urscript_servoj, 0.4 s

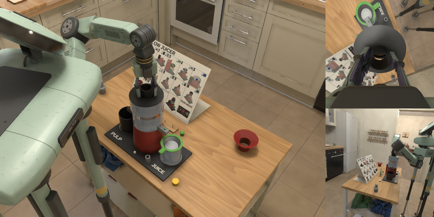R joints -21 117 55 122 48 101 -146, 412 -247 324, 0 0 -100, -54 84 0, 48. Torso joints 618. Base. Camera -441 -549 1100, 69 19 -70, 26 -97 -1
servoj([-0.3682, 2.0475, 0.9686, 2.1255, 0.8437, 1.7581, -2.5512])
rq_move(152)
set_torso([0.618])
set_base([0.000, 0.000, 0.0000])

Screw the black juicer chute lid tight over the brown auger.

servoj([-0.3686, 2.0120, 1.0127, 2.1855, 0.8901, 1.7150, -2.5685])
rq_move(172)
set_base([0.000, 0.000, 0.0003])
